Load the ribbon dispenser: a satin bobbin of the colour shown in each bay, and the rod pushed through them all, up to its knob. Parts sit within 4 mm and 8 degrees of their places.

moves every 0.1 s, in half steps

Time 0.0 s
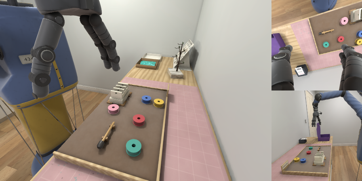C529 R468526317499600500558501582152t500408677i515590678m485590678e362424290

R499498504t500501500i500499500m500499500
R500510515t500509500i500491500m500491500
R501528535502502501500t500512500i500488500m500488500
R503548553511504504500t500511500i500489500m500489500
R505564564522508509500t500509499i500490499m500490499
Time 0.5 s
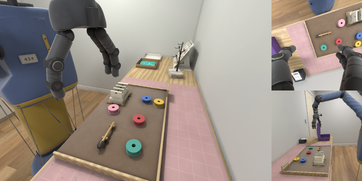C529 R469535325497600505560498580134t500421677i515577679m485577679e366428287

R507574569530514512500t500507500i500489500m500489500e540574447
R506578571537516515500t500506500i500489500m500489500e539588438
R504578572541516516500t500506500i500489500m500489500e540606432
R505580571544518519500t500507500i500489500m500489500e539622429
R505578569543518521500t500507500i500489500m500489500e536624435
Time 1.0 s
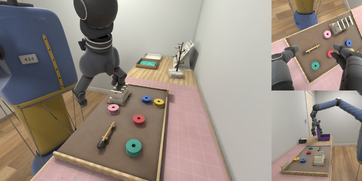C529 R470557345484590540573483566107t500431677i515561678m485561678e378452272

R507572565541516521500t500508500i500489500m500489500e532616446
R506570562540514520500t500508500i500490500m500490500e529622449
R506570562537514521500t500509500i500495500m500495500e529634453
R506572562537514521500t500509500i500496500m500496500e527640459
R507574565534512522500t500509500
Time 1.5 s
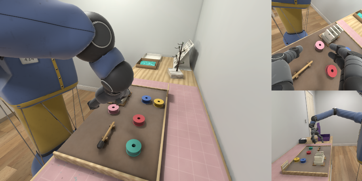C529 R471576363475567569584480550084t500444677i515550678m485550678e387484261

R505576564532510521500t500500499i500497500m500497500
R505572564528510517500t500500499i500499500m500499500
R503564557521508512500t500503500i500498500m500498500
R501548546t500514499i500491499m500491499e517568500
R502532533504502501500t500504501i500501500m500501500e514534501
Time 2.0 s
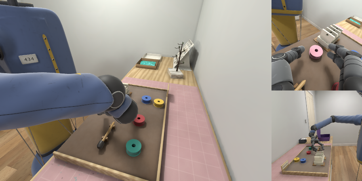C529 R472593378471551581589483542070t500452676i515545678m485545678e395513259

R499514519i500502500m500502500e506520502
R500504506t500496500e500510500
Re498504499
hold
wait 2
R499498504
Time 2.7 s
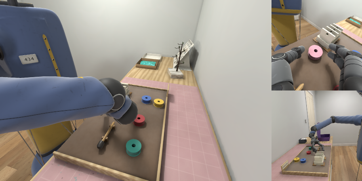C529 R473594379471550582589483542076t500450676i515548678m485548678e396516259

R498496506
hold
hold
Ri500508500
Ri500518500
hold
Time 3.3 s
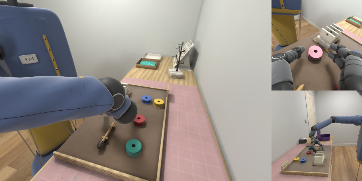C529 R472594380471550582589483542080t500450676i515555678m485548678e396516259

Ri500513500
hold
hold
hold
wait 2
R498516510
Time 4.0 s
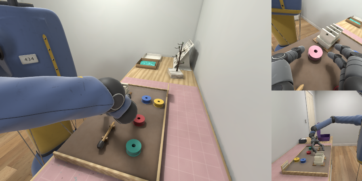C529 R472594380471550582589483542086t500450676i515568679m485548678e396516259

R495534517
R495536517e510520502
R495528513e506516500
R496514509e504510501
Re502502501
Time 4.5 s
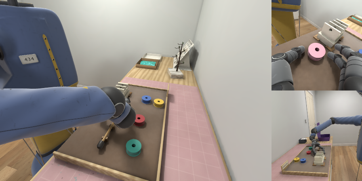C529 R471602383471550582589483542086t500450676i515568679m485548678e398520260

R499500502
hold
Rm500488500
Rt500512501m500486501
Rt500519500m500487500
Rm500487500
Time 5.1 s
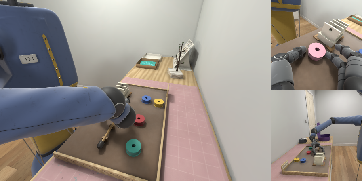C529 R471602383471550582589483542071t500459677i515568679m485537679e398520260

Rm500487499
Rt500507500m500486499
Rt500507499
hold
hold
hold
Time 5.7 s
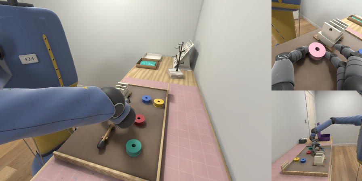C529 R471602383472550582589483542066t500463678i515568679m485535680e398520260

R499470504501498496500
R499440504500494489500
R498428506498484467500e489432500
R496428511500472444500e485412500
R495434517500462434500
